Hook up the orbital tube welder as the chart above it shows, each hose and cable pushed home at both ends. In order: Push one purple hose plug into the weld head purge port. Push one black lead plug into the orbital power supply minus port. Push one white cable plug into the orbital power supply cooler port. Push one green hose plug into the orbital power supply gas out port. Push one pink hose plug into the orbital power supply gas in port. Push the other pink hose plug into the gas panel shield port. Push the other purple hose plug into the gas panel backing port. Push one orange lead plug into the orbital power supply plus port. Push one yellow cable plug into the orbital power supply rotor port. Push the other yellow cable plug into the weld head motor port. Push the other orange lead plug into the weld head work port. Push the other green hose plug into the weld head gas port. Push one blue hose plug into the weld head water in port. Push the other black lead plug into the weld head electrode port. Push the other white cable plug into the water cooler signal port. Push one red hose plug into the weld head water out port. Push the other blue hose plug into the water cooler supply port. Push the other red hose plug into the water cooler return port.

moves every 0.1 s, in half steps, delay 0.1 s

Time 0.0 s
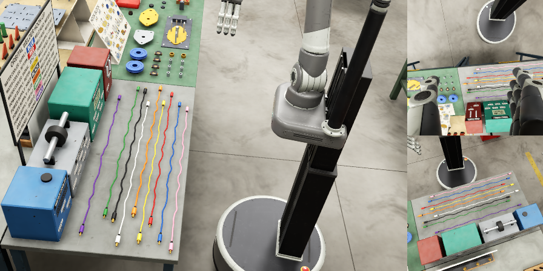C543 R551745701500600500481500402152t500408676i530590678m500590678r470590678e617655631

hold
Ri500503499r500503499
Ri500513494r500513494
Ri500520490r500520490
Ri500528483r500528483
Ri500522485r500522485
Ri500512491r500512491
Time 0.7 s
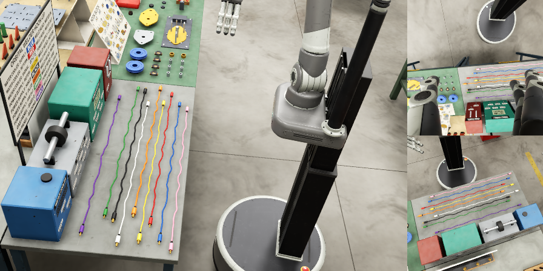C543 R551745701500600500482500402152t500407676i530615665m500590678r470615665e617655631

Ri500506495r500506495
Ri500503497r500503497
Rt500501500m500499500
R494500502t500509500m500491500
R484500502t500512500m500488500
R484500502t500511499m500489499
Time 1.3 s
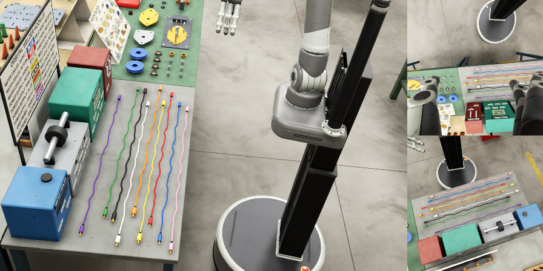C543 R550745701500600500482500402152t500410676i530621660m500587679r470621660e617655631

Rt500509499m500490499
Rt500507500m500489500
Rt500507500m500488500
Rt500507500m500488500
Rt500507500m500488500 B501500501
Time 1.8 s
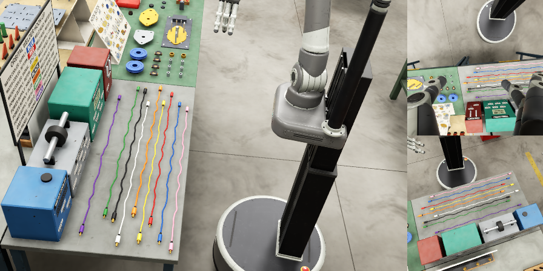C543 R548745702500600500482500402120t500425676i530621660m500568678r470621660e616655633

Rt500508500m500488500 B507500505
Rt500508500m500488500 B519500514
Rt500509500m500488498 B533501523
R489502499t500509499m500488492 B544501531
Rt500510500m500488487 B552502536
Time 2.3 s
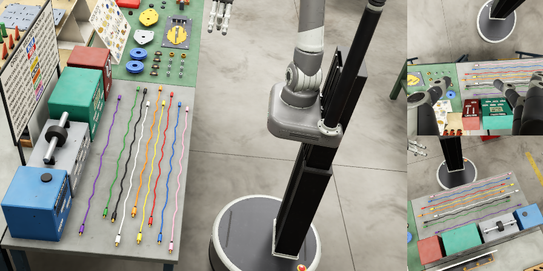C543 R537744699499600500486500401091t500435676i530621660m500550678r470621660e607655633

Rt500510500m500488485 B558502541
Rt500510500m500489490 B560502541
Rt500509498m500490495 B558502541
R500500498t500511491m500498498 B552502538
Rt500512486m500496499 B544502531
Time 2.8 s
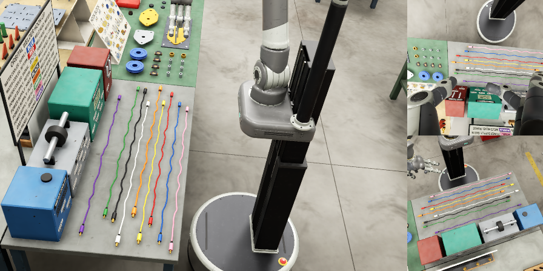C543 R492745686500600500501500400058t500449676i530621660m500530661r470621660e573655631

Rt500512484 B534501523
R504500502t500511489 B521501513
R506500504t500509494 B508500505
Rt500507498
Rt500496505i500503497m500495499r500503497
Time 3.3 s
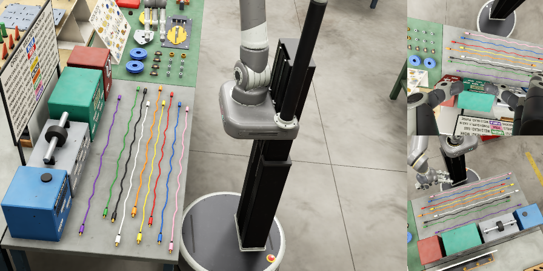C543 R471745676501600500508500400036t500467657i530621660m500527660r470621660e555655628

Rt500502502i500500499m500487494r500500499
Rt500502500i500505496m500501500r500505496
Ri500505496r500505496
Ri500505496r500505496
Ri500503497r500503497
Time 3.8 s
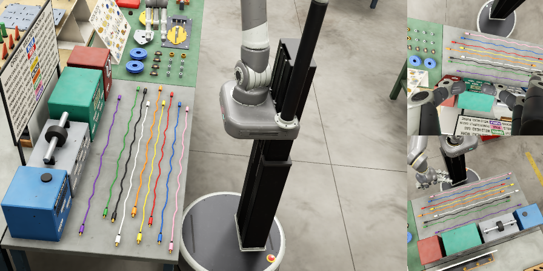C543 R472745676500600500508500400030t500470658i530621660m500523659r470621660e556655628

R498500500
Ri500502498r500502498
hold
Ri500504496r500504496
R500502502500502500500
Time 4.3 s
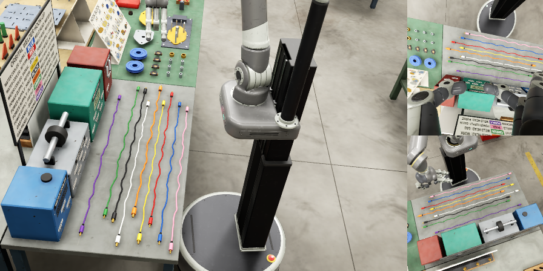C543 R472745676500600500508500400032t500471658i530622659m500527660r470622659e556655628

R500504506500504500500
R498506508502506500500i500503497r500503497
R498508510502508502500i500503497r500503497
R498510512502510502500
R498512514502512502500
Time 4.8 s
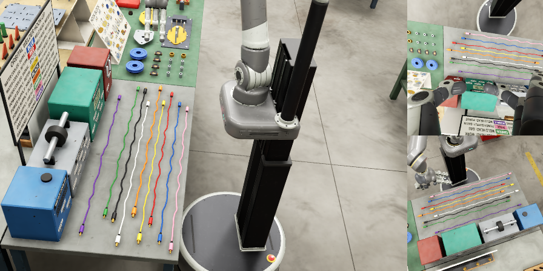C543 R471746678499600501503501400032t500471658i530621660m500527660r470621660e555655629

R496514518504512502500i500503497r500503497
R496516520504514502500
R496518520504518502500
R496520524504518504500i500503497r500503497
R496522526504520504500
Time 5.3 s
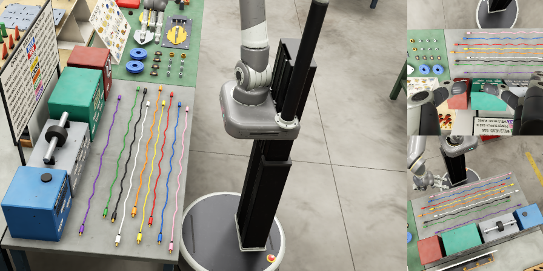C543 R470751684498600504488504401032t500471658i530620661m500527660r470620661e554656632

R496522526504522504500
R494524528506524506500i500503497r500503497
R494526528506524506500
R494528530504526506500i500503497r500503497
R494530532504528508500i500503497r500503497
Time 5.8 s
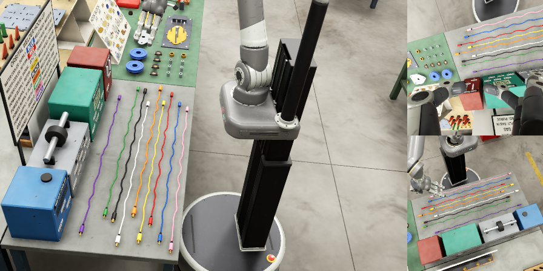C543 R469758692495599509466507406032t500471658i530617663m500527660r470617663e552658635

R492532532506528508500
R494532532506530508500
R492532532504530510500i500506495r500506495e496508522
R492534534504530512500i500506495e496510524
R494538536504532512500e492510520
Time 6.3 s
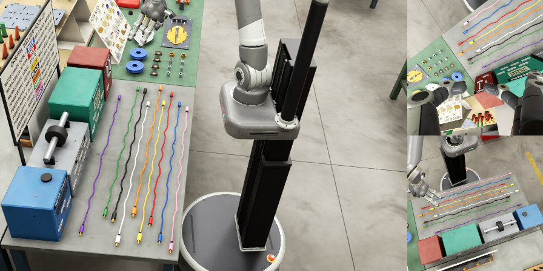C543 R466767701491599515440506420032t500471658i530617664m500527660r470617664e549660641

R494538532504534512500i500505496r500505496e490510518
R492538530504534512500i500505496r500505496e490510518
R492538530502534514500i500505496r500505496e490510518
R494540530502536516500i500504496r500504496e490510520
R494540530502536516500
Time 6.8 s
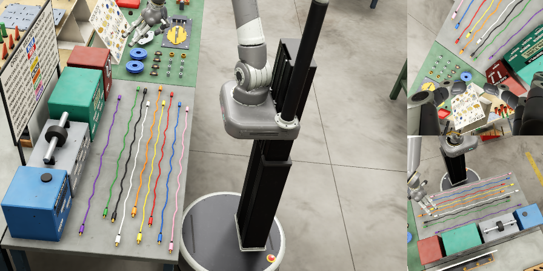C543 R464778710485597521416499445032t500471658i530622659m500527660r470623659e546663647

R494542528500534516500i500503497r500503497
R492542526500534518500i500503497
R492544526498536518500e490516522
R494542524498536518500r500504496e492516524
R494542522498536520500e490516520
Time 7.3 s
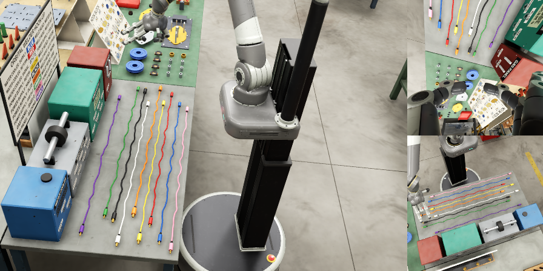C543 R462790718479594526404485477032t500471658i530621661m500527660r470622659e543667652

R494542520496536520500i500503497e488514518
R494542518494534520500r500503498e486516520
R494542516494534520500e488516520
R496542514494534520500i500503497e488518518
R496540512494532522500e488516516
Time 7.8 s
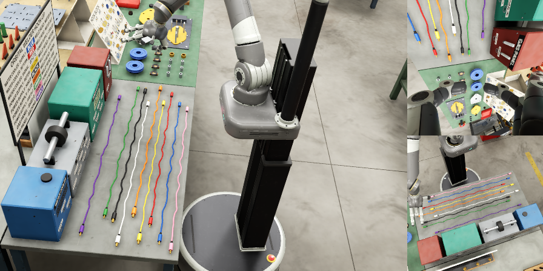C543 R460802724471591530407467512032t500471658i530619662m500527660r470624658e539672658

R494540508492532522500i500503497e488516518
R496540506490532522500i500506494e486518518
R498538506488532522500e486518516
R498538504488530520500e488520516
R498536502488528520500
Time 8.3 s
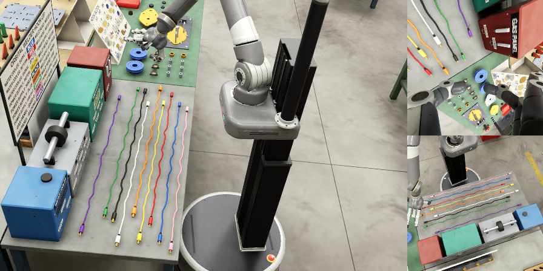C543 R459813726463587531424452544032t500471658i530618662m500527660r470625657e535677663

R498536498486528520500
R498534498486528520500
R498534498486526520500e486518514
R500530496486526520500e484518510
R498532492484524520500e486518512
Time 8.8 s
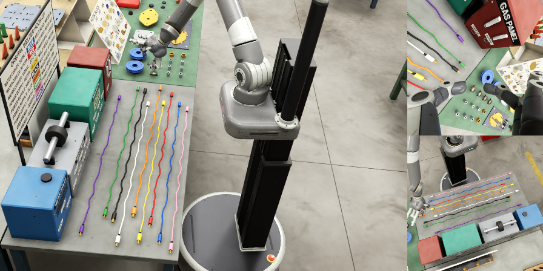C543 R458822726455584531449447568032t500471658i530619662m500527660r470625657e532682668

R500530492484524518500e488518512
R502528492484522518500e490518512
R502526492484522516500e492518512
R500524490484520516500e492516510
R502522490484518516500e490516510
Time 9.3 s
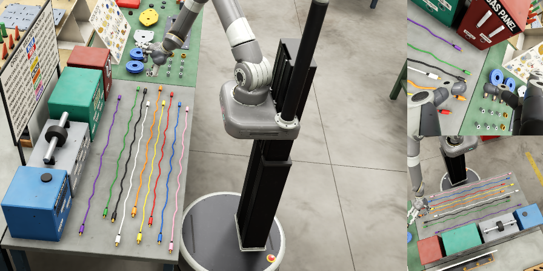C543 R458830723448580529475453585032t500471658i530619662m500527660r470625657e529687671

R502522488484516514500e492514510
R502520488486516512500e492516508
R502518490486516512500e492514506
R502516490486514512500e494514508
R502516488486512510500e494512508
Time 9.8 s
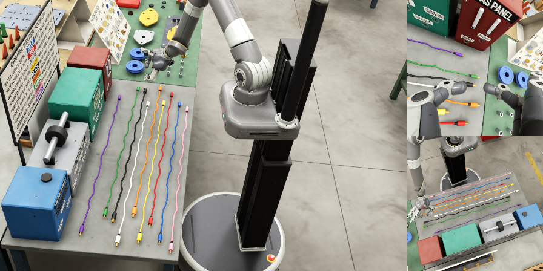C543 R458836720442577526495464593032t500471658i530619662m500527660r470625657e526691673

R502514490488512510500e494512506
R502512490488510508500e494510504
R504512490488510508500e496510506
R502510494490508508500e496510506
R502510494492506506500e496508504
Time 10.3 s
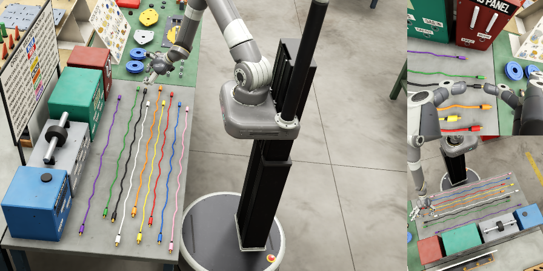C543 R459840717439575523507476597032t500471658i530619662m500527660r470625657e525694675

R502506494494506504500e498506502
R502504494494506504500
R502504496e498504502
R502504496496502502500e494504500
Re498502500
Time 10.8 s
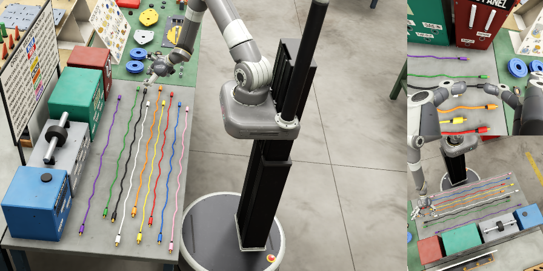C543 R459841716437574522512482597032t500471658i530619662m500527660r470625657e524696676

hold
R500500500
hold
hold
R498500500
R490506500
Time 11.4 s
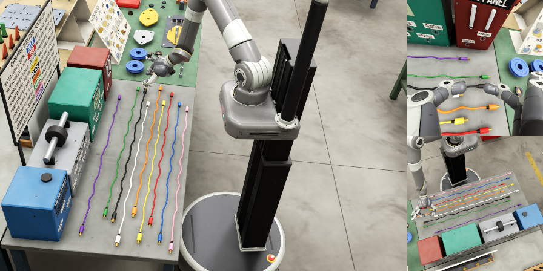C543 R459841716437574522513483598032t500471658i530619662m500527660r470625657e524697676

R476516500
R456530502
R440542502
R432552502500502500500
R430554502
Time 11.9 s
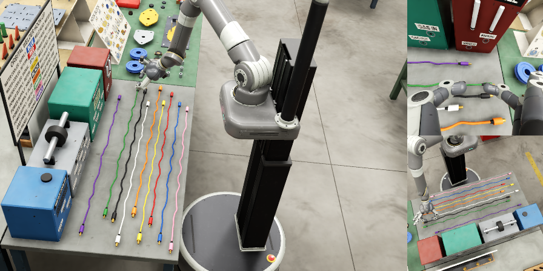C543 R448849716437574521513483598032t500471658i530619662m500527660r470625657e518704677

R440550502
R452546500
R472534500e472538494
R486522500e480524494
R496510502
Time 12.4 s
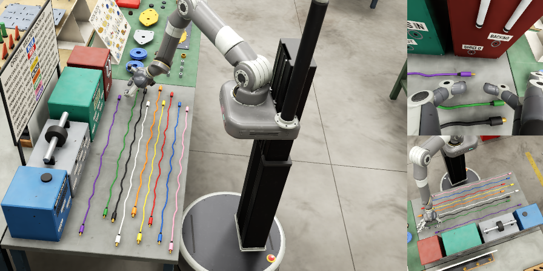C543 R435862717437575522513483598032t500471658i530619662m500527660r470625657e509718677

hold
hold
hold
R488502500
R474506500
R456512502
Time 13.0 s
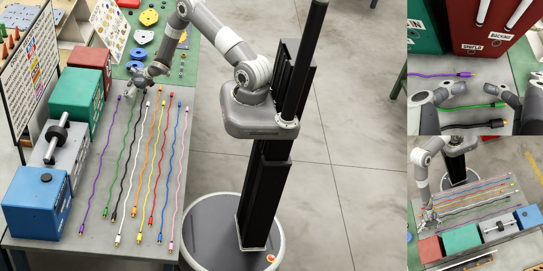C543 R434863717437574522514483598032t500471658i530619662m500527660r470625657e507720677

R444516504
R444522504
R452530502
R474536500
R500536500
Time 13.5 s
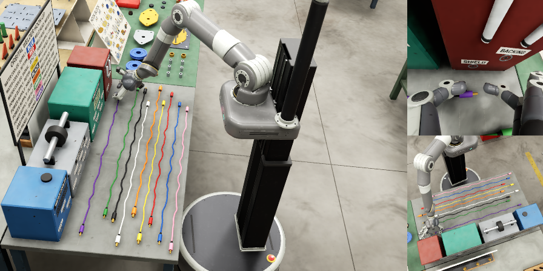C543 R420868718437575522513483598032t500471658i530619662m500527660r470625657e503730676

R528524500e498512500
R544506498e506488502
R538480498e510468502
R524460500e508456496
R510456496500508500500e494456480
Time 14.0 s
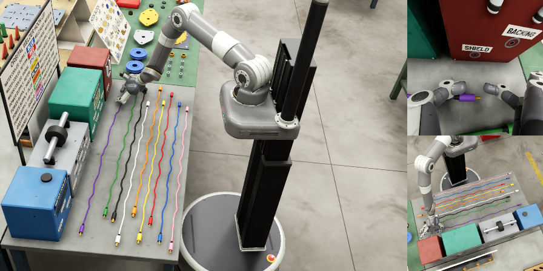C543 R426872717437574522514483598032t500471658i530619662m500527660r470625657e503731676

R502464488500520500500e478458460
R500482484500530500500e458476442
R504498484498536500500e446492430
R506504484500538500500
R506502484500538500500
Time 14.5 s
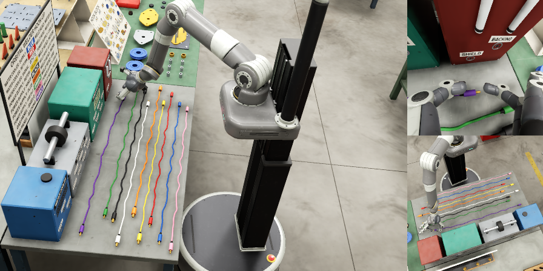C543 R428865715442574534533484593032t500471658i530619662m500527660r470625657e496722665

R508504482500538500500
R508504484500538500500
R506506484500538500500
R506506482502540500500
R506506482502540500500
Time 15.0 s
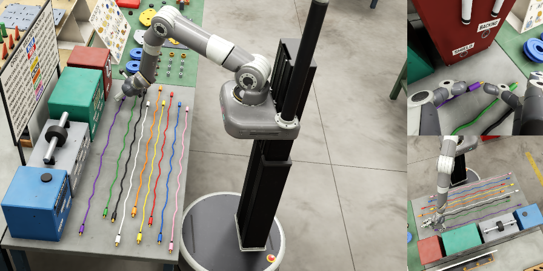C543 R431866711457575551564485576032t500471658i530619662m500527660r470625657e484723644

R506504482500538500500
R506504482500538498500
R506506484500536498500
R502506482502532500500
R502502484502528500500e502628346
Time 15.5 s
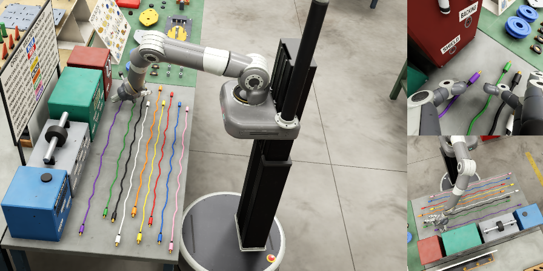C543 R433867707478575562586486548032t500471658i530619662m500527660r470625657e475735612

R498498486502522500500
R500498492502514500500
R500502496502506500500
hold
hold
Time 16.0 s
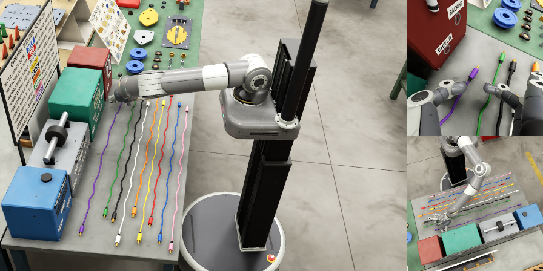C543 R434867705488575565594487532032t500471658i530619662m500527660r470625657e476757588

hold
R498504510t500505500m500496500
R496510518
R492514522m500496500
R490518524t500503500m500496500
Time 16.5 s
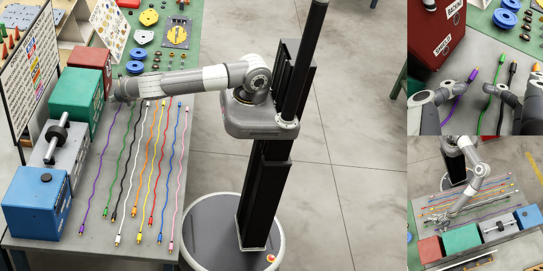C543 R433869706488574566594486533027t500474658i530619662m500524660r470625657e476759589

R494522520498502500500t500503500m500496500
R494522516m500496500
R498520510500500500500t500503500m500496501
R498514504t500504500m500496501
R502508500t500498500m500495500
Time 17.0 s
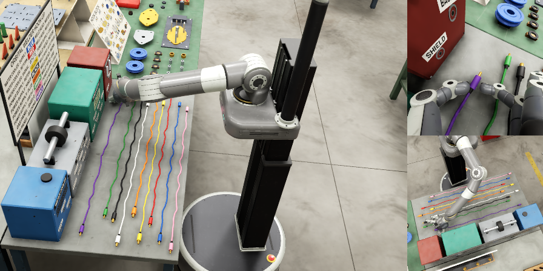C543 R431874711489575565594486532017t500478657i530619662m500519660r470625657e476766594

Rm500495500
Rt500501499i500505496m500495497r500498502
Ri500503497m500497498r500496504
Rt500504500i500502498m500497498r500495505
hold
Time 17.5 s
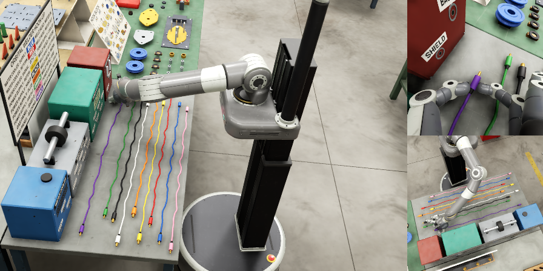C543 R431874712489575565594486532012t500478656i530620661m500514659r470623658e476766594

Ri500502498r500499501
R502506500m500497499
Rt500502500
hold
Rt500502500
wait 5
R502508500t500501500i500502498m500498500
Rt500499500i500501500m500499500
Rt500498500m500502500
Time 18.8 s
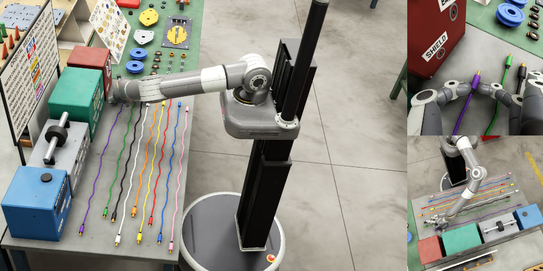C543 R431874711489575566594486532010t500480656i530615665m500514659r470621660e476766594

Rt500497500m500503500
Rt500496501i500500501m500504500
Ri500501500
Rt500496502i500499501
Rt500496502i500502499
